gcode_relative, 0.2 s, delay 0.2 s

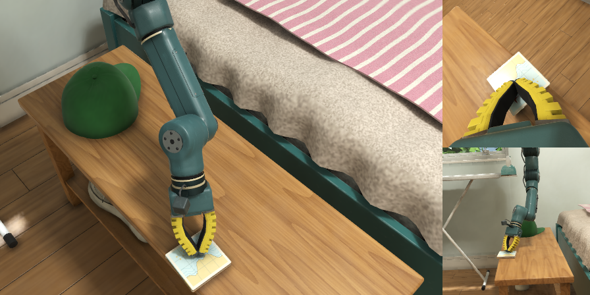R 214 -140 23, 48 -30 -83, -53 -85 0, 0. Camera 579 -417 871, -47 44 -76, 68 73 0

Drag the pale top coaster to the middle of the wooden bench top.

G91 G1 X-4.3 Y3.4 Z0.4 A-0.1 B-0.2 C0.6 S0.0
